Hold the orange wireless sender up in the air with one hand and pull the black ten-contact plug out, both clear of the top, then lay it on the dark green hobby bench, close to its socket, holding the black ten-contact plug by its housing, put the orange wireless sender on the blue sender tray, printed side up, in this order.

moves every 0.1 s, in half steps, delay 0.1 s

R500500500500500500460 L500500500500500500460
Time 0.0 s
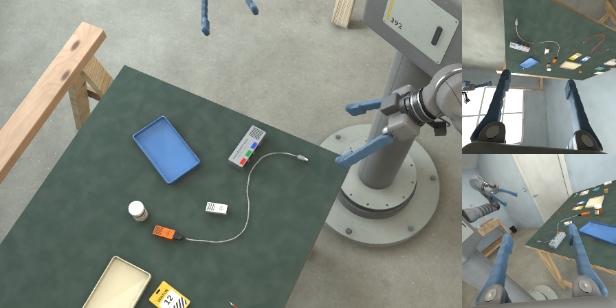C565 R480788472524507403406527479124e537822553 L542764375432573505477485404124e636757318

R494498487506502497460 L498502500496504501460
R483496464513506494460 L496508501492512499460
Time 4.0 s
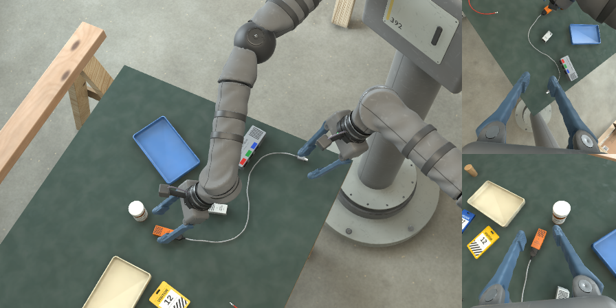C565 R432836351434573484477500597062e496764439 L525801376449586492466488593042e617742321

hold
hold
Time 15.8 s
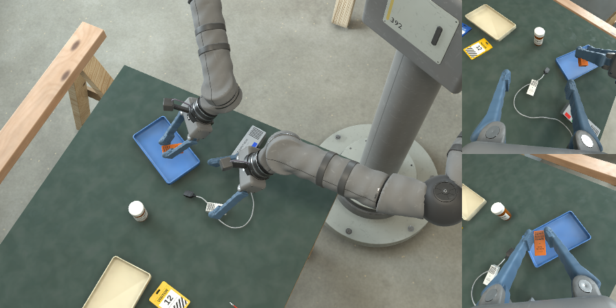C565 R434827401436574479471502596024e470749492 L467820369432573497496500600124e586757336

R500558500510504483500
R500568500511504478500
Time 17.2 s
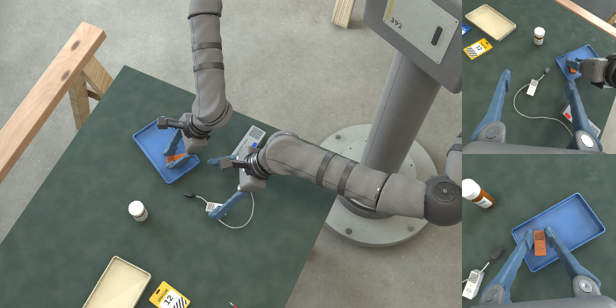C565 R433844401446583487474498597024e471757487 L467820369432573497496500600124e586757336

hold
hold
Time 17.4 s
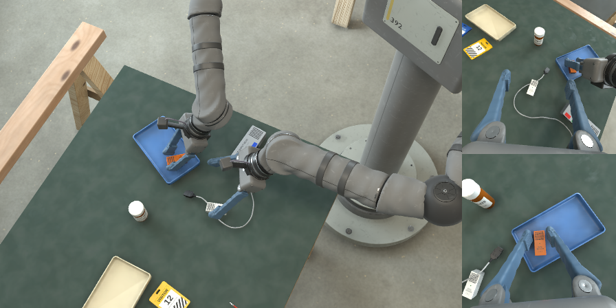C565 R433844401446583487474498597038e471758486 L467820369432573497496500600124e586757336

R502490502
R506472501e498476502
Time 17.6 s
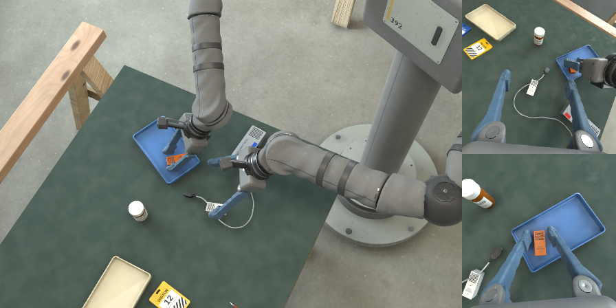C565 R434844401446583487474498597038e471758486 L467820369432573497496500600124e586757336

R512448502500500500540
R519426504500500500540
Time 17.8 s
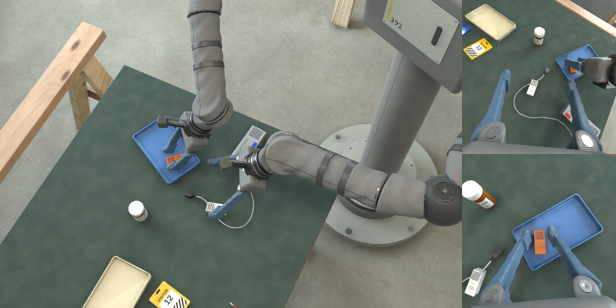C565 R434842401446583487474498597043e471756487 L467820369432573497496500600124e586757336

R523412507502500500540
R527404509502500500540
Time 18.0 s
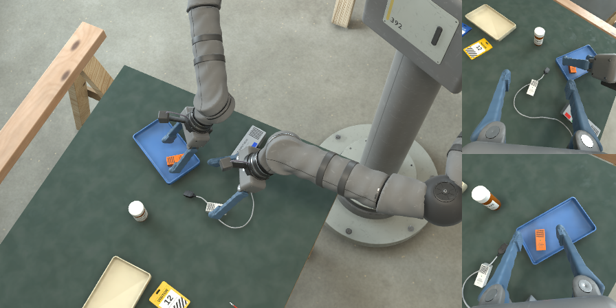C565 R436835401446583486474499596078e471752488 L467820369432573497496500600124e586757336

R527410507502500498540
R525424507500500498540
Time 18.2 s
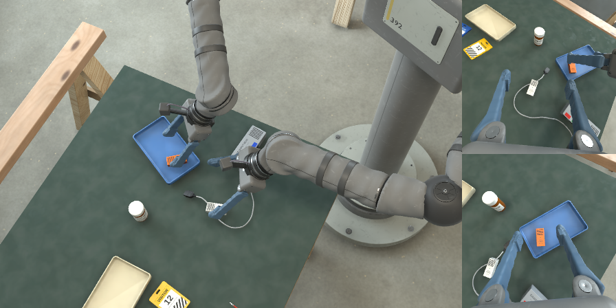C565 R438827402446583487474498596083e471747490 L467820369431573497496500600124e586757336

R519446504500502500530
R510470503
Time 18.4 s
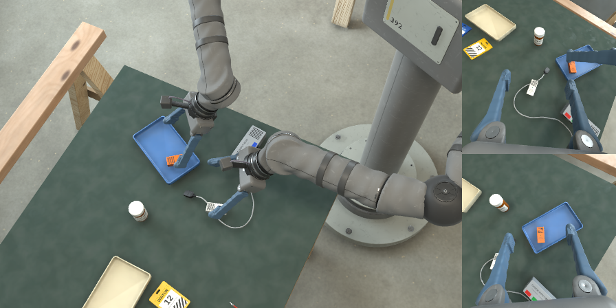C565 R440820403446583486474499596123e471743491 L467820369431573497496500600124e586757336

hold
R500498500
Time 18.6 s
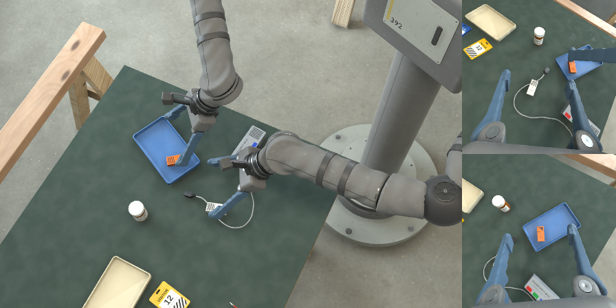C565 R441818403446583487474498597124e471741492 L467820369432573497496500600124e586757336

L500500500
hold
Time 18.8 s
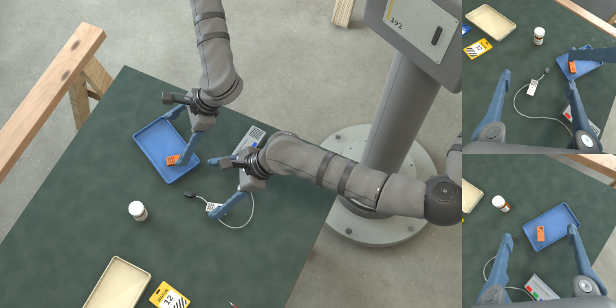C565 R441818403446583487474498597124e471741492 L467820369432573497496500600124e586757336

hold
hold
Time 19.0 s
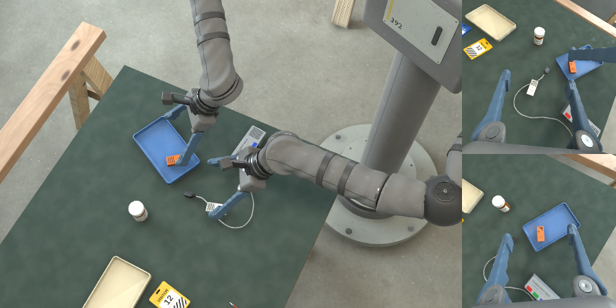C565 R441818403446583487474498597124e471741491 L467820369432573497496500600124e586757336

hold
hold
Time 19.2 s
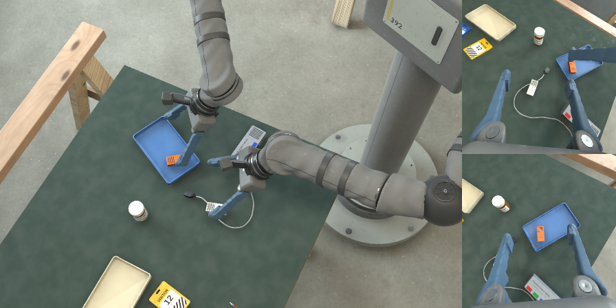C565 R441818403446583487474498597124e471741491 L467820369432573497496500600124e586757336

hold
hold
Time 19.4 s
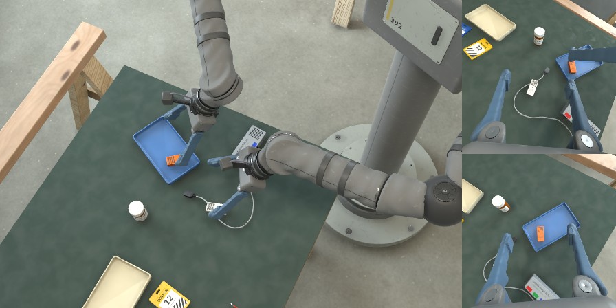C565 R441818403446583487474498597124e471741491 L467820369432573497496500600124e586757336

done
